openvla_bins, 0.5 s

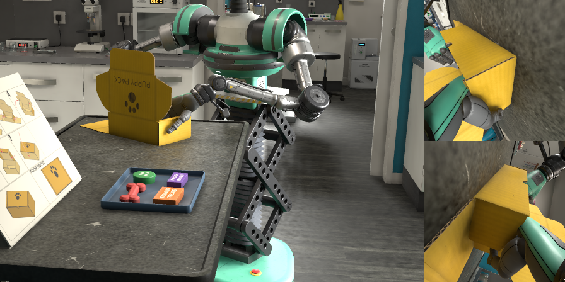R -307 -71 2044, -53 59 -61, 81 14 -57, 0, tips 17 36 107, 19 50 108, 6 45 63, -10 43 56, -22 42 51. L -140 -31 1915, -45 66 -60, 74 -10 -67, 14, tips 16 -31 124, 20 -60 124, 4 -61 125, -12 -59 122, -28 -60 109. Base. Camera 484, 2 -97 -25

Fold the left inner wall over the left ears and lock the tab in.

128 128 128 128 128 128 1 128 128 128 128 128 128 128 128 128 128 128 128 128 128 128 129 128 128 125 129 125 1 128 128 128 129 128 128 128 128 128 128 128 128 128 128 128 128 128 128
